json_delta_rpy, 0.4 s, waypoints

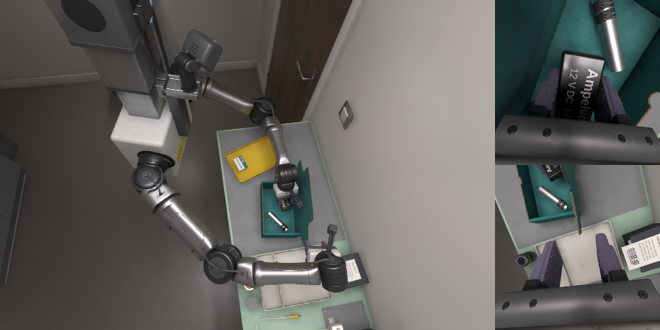R 636 -369 280, -6 52 -86, 99 13 1, 45. L 549 -155 79, 13 -33 -94, -92 -39 0, 45. Base. Camera 370 -533 1220, 0 42 -91, 99 13 6

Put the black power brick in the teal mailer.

{"right": {"position": {"x": -0.5, "y": -0.5, "z": 0.1}, "rotation": {"roll": -0.1, "pitch": -0.1, "yaw": -0.3}}, "left": {"position": {"x": -0.3, "y": 0.5, "z": -50.8}, "rotation": {"roll": 0.0, "pitch": -0.2, "yaw": -0.2}, "grip": 0.41}, "base": {"forward": 0.0, "left": 0.1, "turn_left": 0.0}}
